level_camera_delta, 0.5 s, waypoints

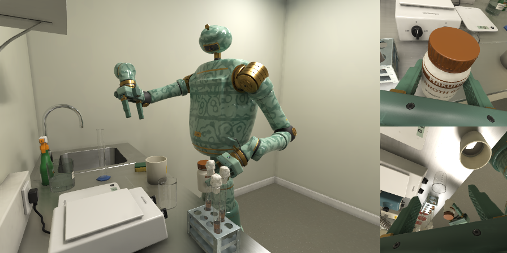R -239 84 845, 25 93 -28, 37 18 91, 79. L 57 290 661, -86 47 -17, -19 1 98, 61. Camera 406, 0 15 99, 100 0 0

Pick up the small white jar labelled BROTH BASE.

R499500499519570479500 L421458548497537488490
